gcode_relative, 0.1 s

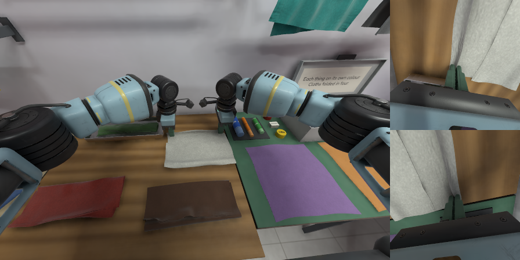R 628 -155 794, 0 1 -100, 100 -2 0, 2. L 629 59 794, 0 1 -100, -100 1 0, 2. Base. Head -5 45. Camera 225 -7 1210, 70 -6 -71, -9 -100 0

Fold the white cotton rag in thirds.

T1 G91 G1 X-1.1 Y0.0 Z6.0 A0.0 B-0.6 C0.0 S0.0
T2 G91 G1 X-1.2 Y-0.1 Z5.0 A0.2 B-0.6 C0.0 S2.8
